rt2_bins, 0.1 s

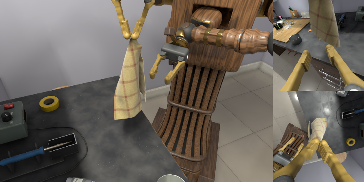R 561 -153 1063, 10 1 -99, 26 -97 2, 0. L 451 -97 890, 92 -17 -34, -18 -98 0, 36. Camera 997 23 1261, -74 -27 -62, -36 93 2

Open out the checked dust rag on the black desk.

0 128 128 128 128 128 128 248 128 128 128 128 128 128 163
